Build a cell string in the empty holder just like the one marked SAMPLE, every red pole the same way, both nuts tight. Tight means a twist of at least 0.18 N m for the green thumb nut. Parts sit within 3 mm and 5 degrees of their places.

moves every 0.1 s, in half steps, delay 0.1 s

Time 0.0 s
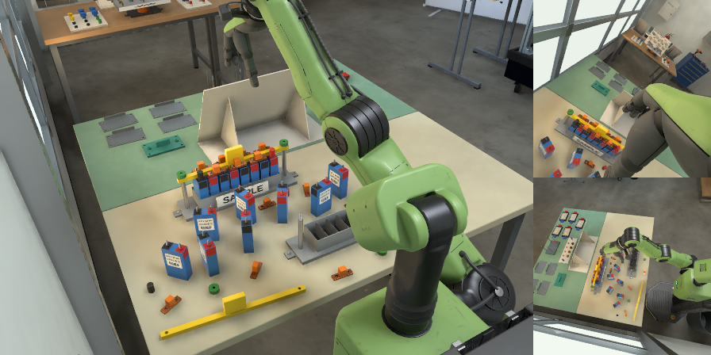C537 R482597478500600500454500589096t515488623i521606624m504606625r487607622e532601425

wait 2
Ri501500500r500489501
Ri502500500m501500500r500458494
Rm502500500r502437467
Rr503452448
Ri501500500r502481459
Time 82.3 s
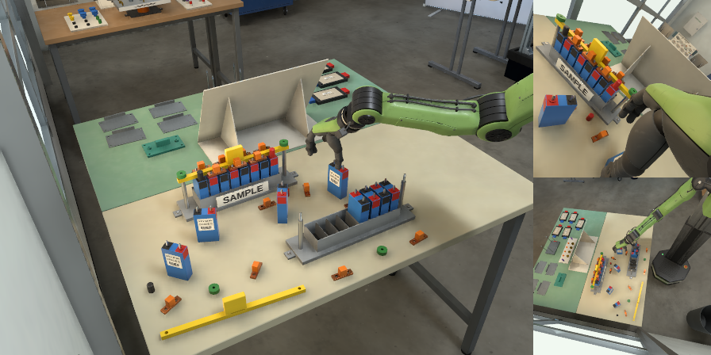C537 R532672509501600505435496576074t516502625i523591625m507591626r490540566e622631481

R498500498 B500500475
R498498496
R498498496
hold
hold
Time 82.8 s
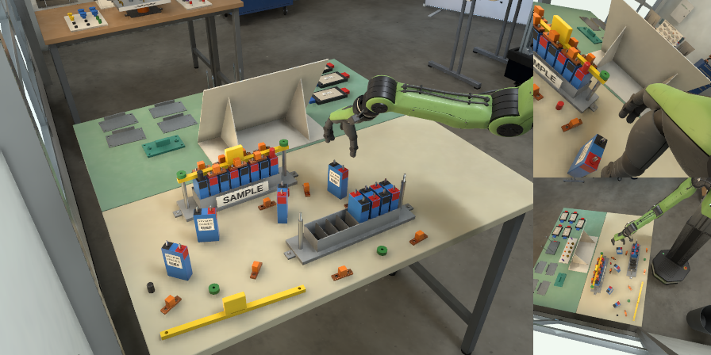C537 R542672520501600505442497581074t516502625i523591625m507591626r490540566e629631484

hold
R500522500498500500500
R498544498496498500500
R498562496496498500500
R498566498496498502500
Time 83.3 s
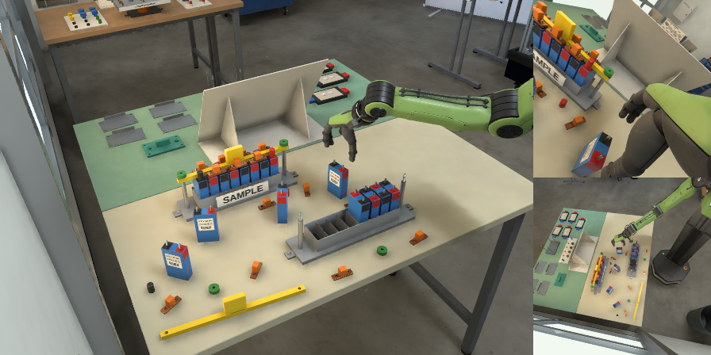C537 R542677520501600503441498581074t516502625i523591625m507591626r490540566e629631483

R500560500496498502500
R500546500
R500530500498498500500
R500520500
R500510500
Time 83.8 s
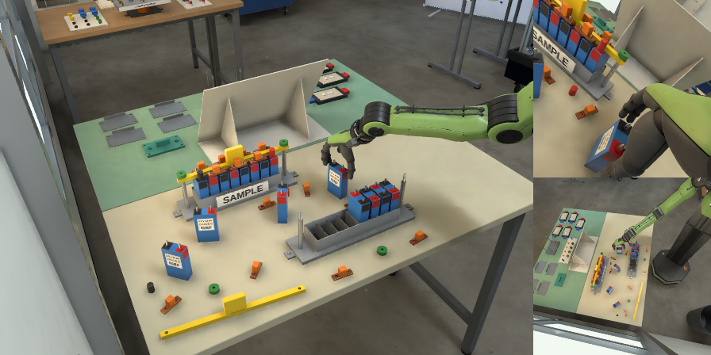C537 R541691519500600500439500580074t516502625i523591625m507591626r490540566e628633480

hold
hold
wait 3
R500500502
hold
hold
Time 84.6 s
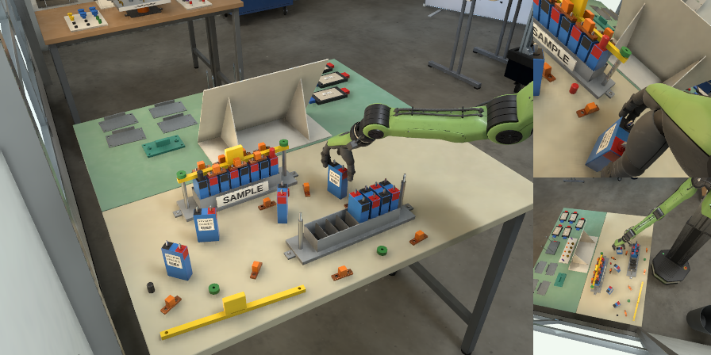C537 R541692520500600500439500579074t516502625i523591625m507591626r490540566e627633480

hold
Rt499504500i500495500m500495500
hold
Rt500504500i500495500m500495500
Rt500503500i500495500m500495500
Rt500504500i500495500m500495500
Ri500495500m500495500
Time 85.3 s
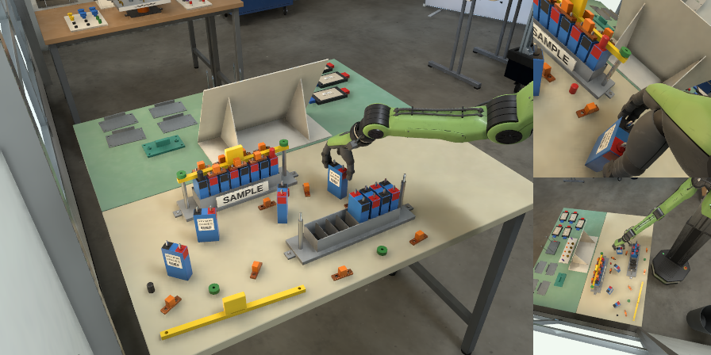C537 R541692520500600500439500579063t515506625i523584625m507585626r490540566e627633480

Rt500504500i500495500m500495500
Rt500504500i501500500m500498500
Rt500504500i500501500m500501500
Rt500505500i500497500m500496499
Rt501517498i499490499m499490498r500500498
Rt502528495i499485498m499485496r500500497
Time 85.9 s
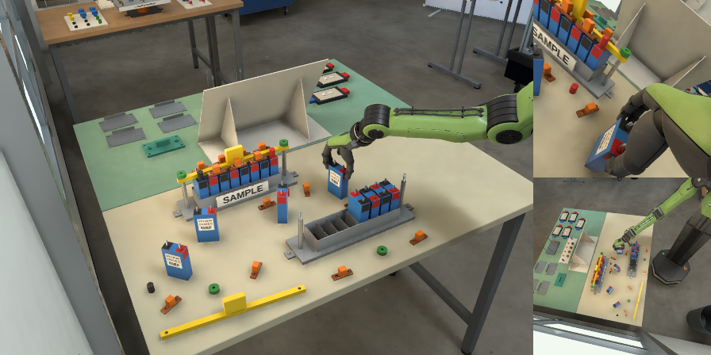C537 R541692520500600500439500579053t515512625i524580625m507580625r490540566e627633480

Rt502531493i499484497m499484495r500500497
Rt502533492i499483497m500483495r500500497
R500494498r500500497
R500482498i498483497r500500497
R500462498502502500500r500501497
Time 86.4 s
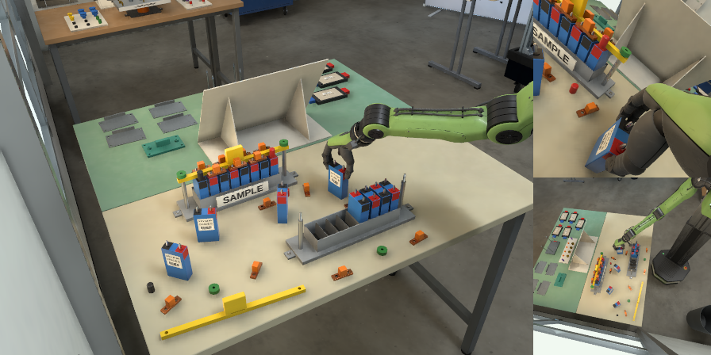C537 R541692520500600500439500579050t515513624i524578625m507578625r490541561e627633480

R500442496504502500500
R499420494506502499500r500501497
R497404494506502499500
R497396492506504497500
R497394492506504497500r500501499
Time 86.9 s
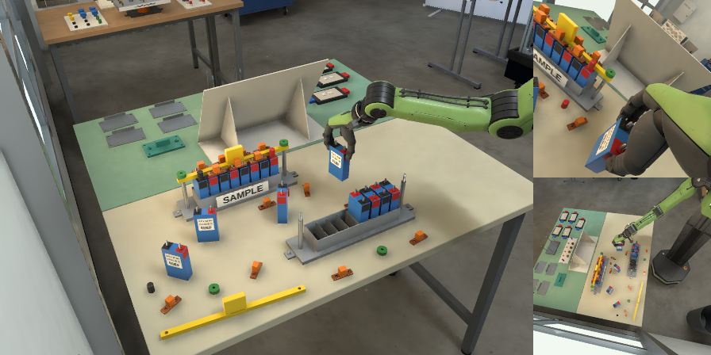C537 R541672519501600504441497581050t515513624i524578625m507578625r490542557e629631483

R515406491506506497500
R547428484504512500500
R576458479504518502500
R594482475502520504500
R600496475502522504500
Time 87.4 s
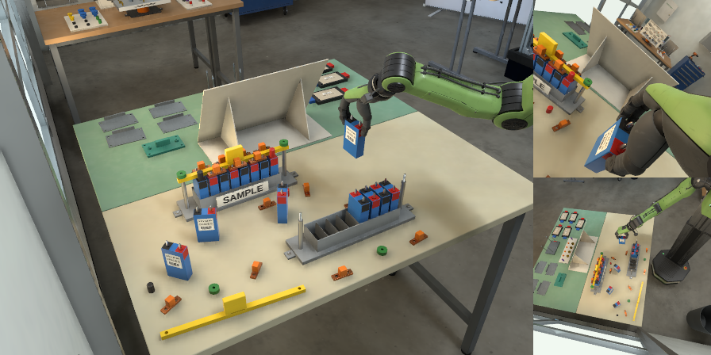C537 R552654515501600509450493586050t515513624i524578625m507578625r490543556e634629489

R602500475502522504500
R600500475504520504500
R602502477504520504500
R604502476504520504500
R602500479504520504500
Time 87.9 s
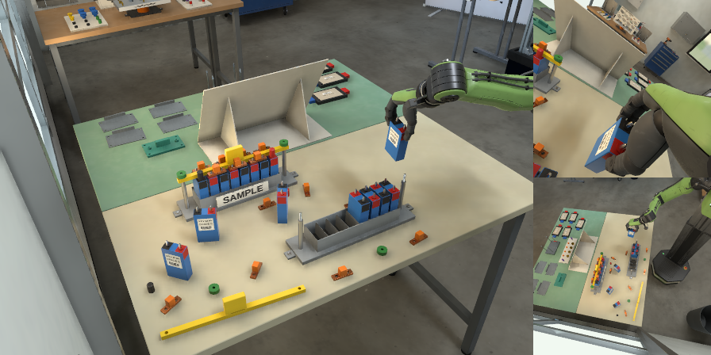C537 R580654509498599513468487594050t515513624i524578625m507578625r490543556e657627497

R603500481504520504500
R603502483504520502500
R595502485504518502500
R577500489504514502500
R552500493502510500500
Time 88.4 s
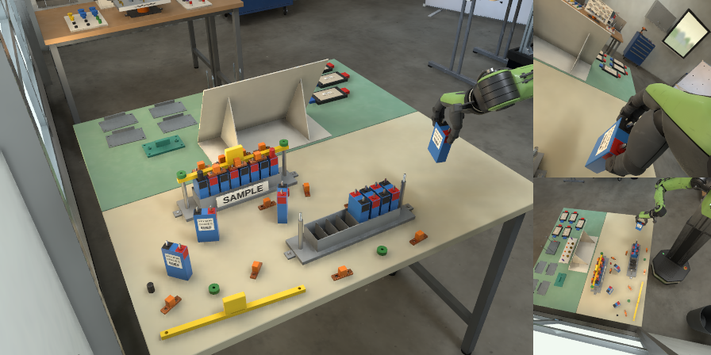C537 R606654505497598518484482597050t515513624i524578625m507578625r490543556e676613506

R522500496
R504500498
hold
hold
B503500504
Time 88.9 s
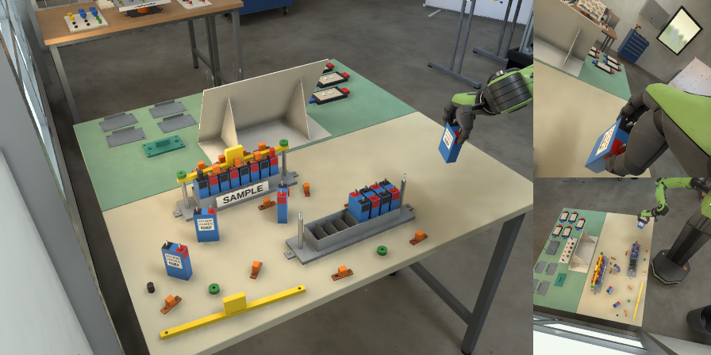C537 R610654505498598518487482597050t515513624i524578625m507578625r490543556e680609508

B511500516
B523501533
B534502550
R486500497 B542502561
B546503565
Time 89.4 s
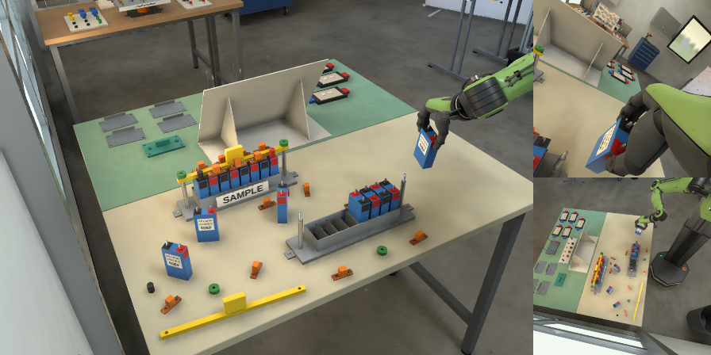C537 R588654498495598518476482595050t515513624i524578625m507578625r490543556e661609508

B546503566
R504496496 B541502560
B534502548
B524501535
R506498501 B512501517
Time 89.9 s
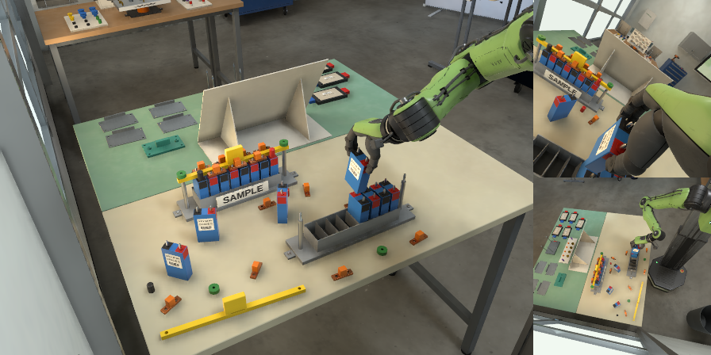C537 R545654476492598516456482588050t515513624i524578625m507578625r490543556e613609502

hold
R512496503
R508496501
hold
hold
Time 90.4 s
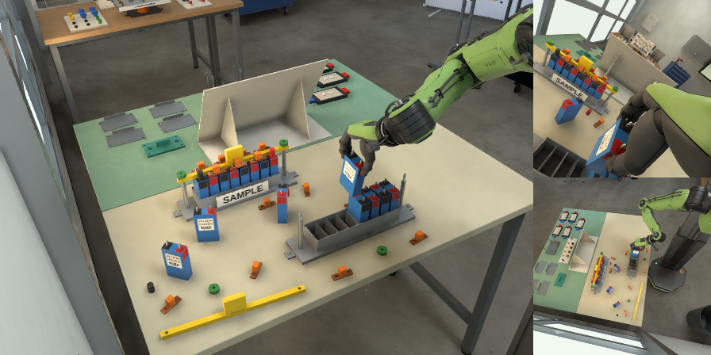C537 R544654475492598516455482587050t515513624i524578625m507578625r490543556e607609501

hold
hold
Rt504532492m499483496
hold
B500500500
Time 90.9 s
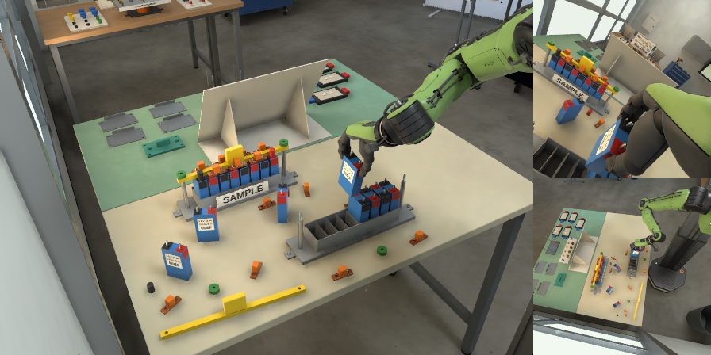C537 R543654475492598516455482587050t515513624i523578625m506578625r490543556e607609501

R500520502498502498500
R503550508494504497500
R503576514489504495500
R503590516488502495500t501533493i499483497
R503582512488502495500
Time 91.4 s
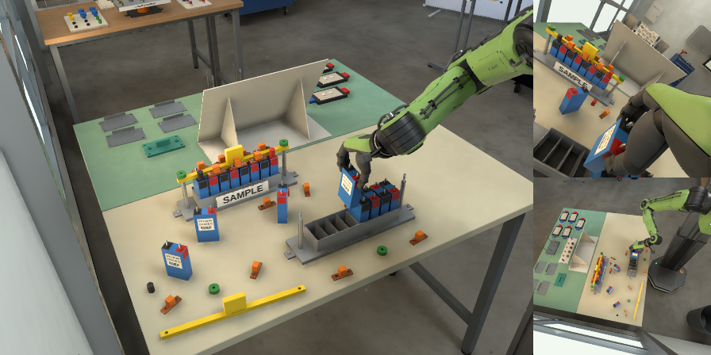C537 R543667477495599511456488589050t516513624i523578625m506578626r490543556e611612499

R501558506492500497500
R498530502
R500508500498500500500
hold
hold
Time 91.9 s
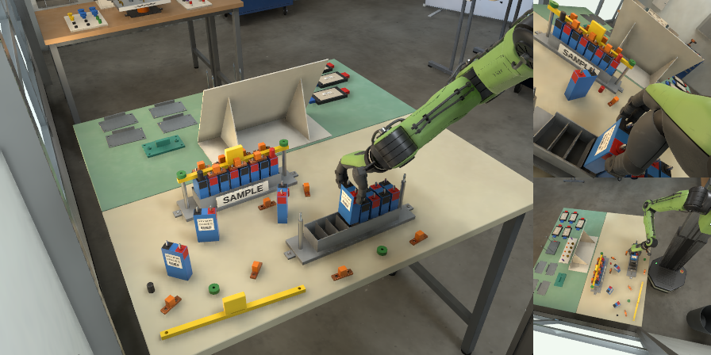C537 R543678478497600505457494590050t515512625i524578625m506577626r490543556e615615496

R500498498
hold
R500500498
R498504498500498498500
R498508500500496498500
R498508500500498498500
R500510500
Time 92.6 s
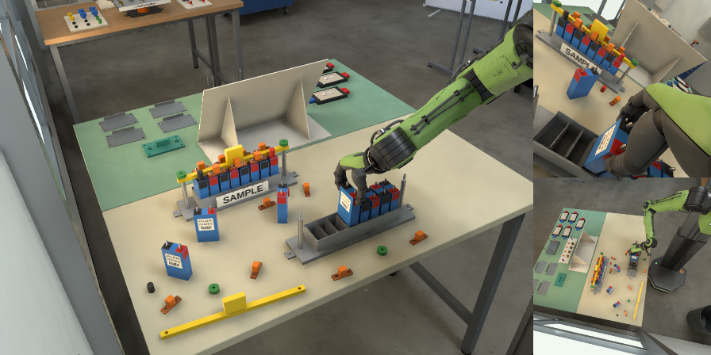C537 R543679478498600505455495589050t515512625i524578625m506577626r490543556e615616495

R500510500498500498500
R500510500
R500510500
R500508500498500500500
R500508500
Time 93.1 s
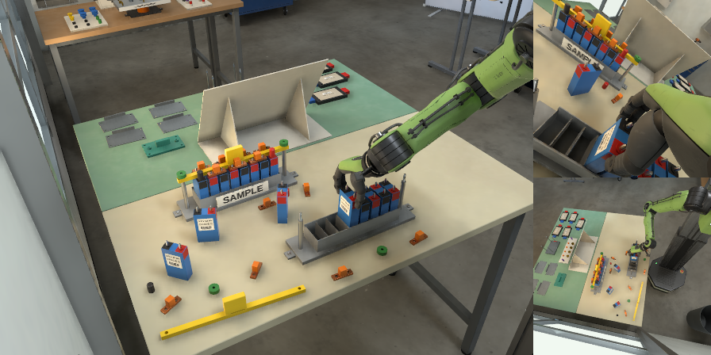C537 R543682479500600504455497589050t515512625i524578625m506577626r490543556e616618494

R500510500498500500500
R500510500t501533492m500484496
R500510500498500498500
R500510500
R500510500
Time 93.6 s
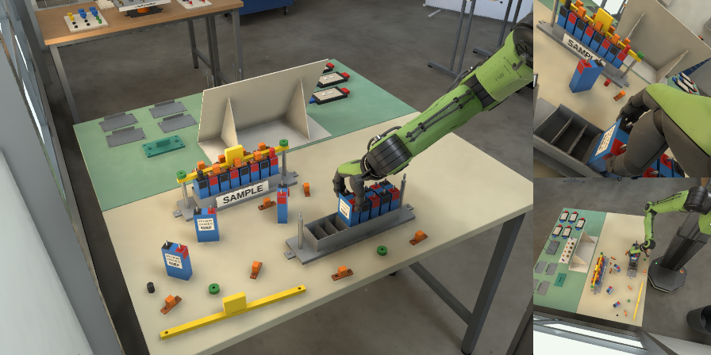C537 R543685479500600502455498589050t514513624i524578625m507578626r490543556e616619493

R500510500
R500510500498500500500
R500508500
R500508500
R500506498
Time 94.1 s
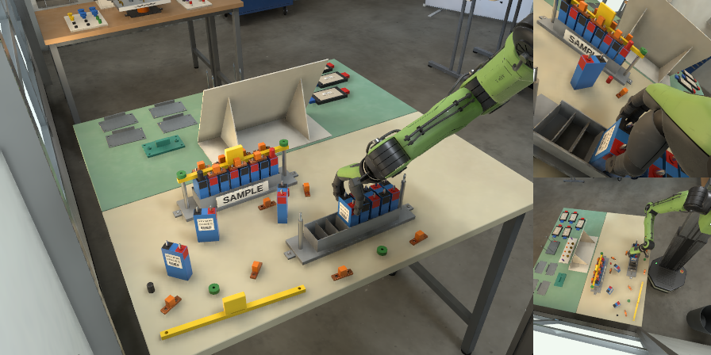C537 R543688479501600501455500589050t514513624i524578625m507578626r490543556e617620492

R500502498500500500500
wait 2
R500502498t502522496i499489498m499489497
Rt500505500i500497500m500497500
Rt500499500i500501500m500501500
Rt500498500i500502500m500502500
Rt500497500i500503500m500503500
Rt500495500i500505500m500505500r500500501
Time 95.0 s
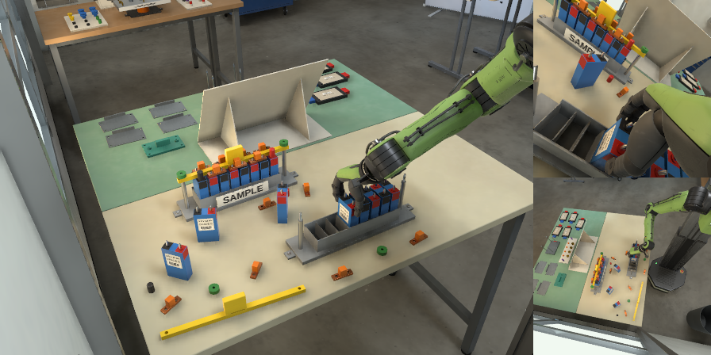C537 R542689479501600500455500589054t514510624i524580625m507580626r490543556e617621491

Rt501490500i500512500m500512500r500499505
Rt501493500i500510500m500510500r500497506
Rt501497500i500505500r500498507
R500500500m500501499r500499505
R500498500
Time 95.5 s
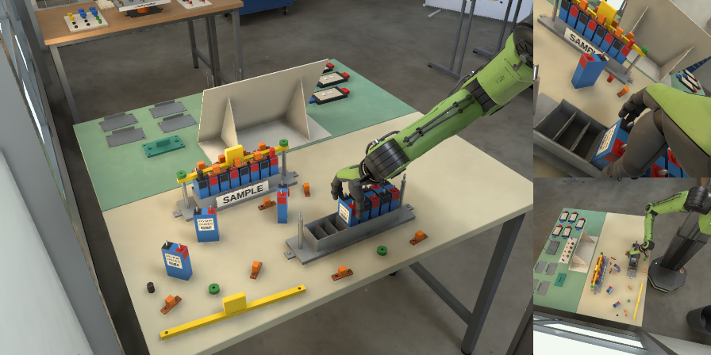C537 R542689479501600500455500589075t515501625i524591626m507592626r490540562e617621491

R500486500502500500500r500500502
R500470498504500502500
R500448498508500503500
R498432498511496505500
R488436499511484507500
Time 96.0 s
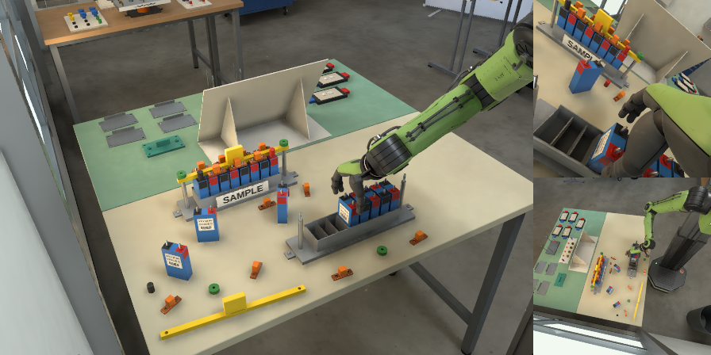C537 R542683479499600503455497589075t515502625i524591626m507591625r490540566e616618494

R478452500509472505500
R470474503506466503500
R466492503502464504500
R464500503500462504500
R462500503500462502500
